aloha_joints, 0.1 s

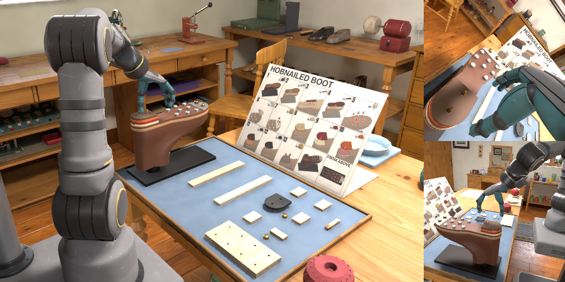R joints -46 7 8 100 -37 56 72, 387 312 234, 0 1 -100, 100 -3 0, 72, tips 13 -3 105, 18 81 105, 3 82 105. Torso joints 501. Base. Camera -140 -553 609, 58 69 -43, 76 -64 -1
[-0.807, 0.116, 0.134, 1.745, -0.647, 0.975, 1.257, 0.89, 0.013, -0.003, 0.105, 0.018, 0.081, 0.105, 0.003, 0.082, 0.105, 0.501, 0.000, 0.000, 0.000]

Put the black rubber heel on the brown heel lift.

[-0.692, 0.013, 0.055, 1.865, -0.584, 0.855, 1.063, 0.89, 0.013, -0.003, 0.104, 0.018, 0.081, 0.105, 0.004, 0.082, 0.105, 0.501, 0.000, 0.000, 0.000]
